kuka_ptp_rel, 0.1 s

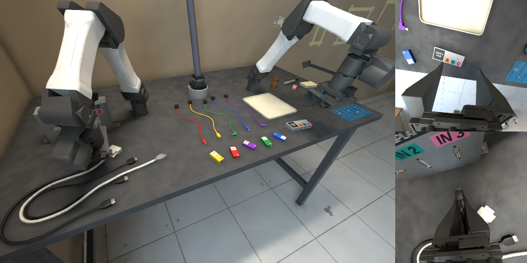R joints -28 26 104 75 107 -23, 228 -466 38, -49 -7 -87, 1 100 -8, 14. L joints 1 32 70 85 90 1, 396 295 101, -13 0 -99, 0 100 0, 75. Camera 772 -369 437, -70 34 -62, 42 91 3

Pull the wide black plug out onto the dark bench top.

R: PTP_REL {A1 -0.02, A2 0.57, A3 -0.39, A4 1.57, A5 0.01, A6 0.00}
R: GRIP(10.7)
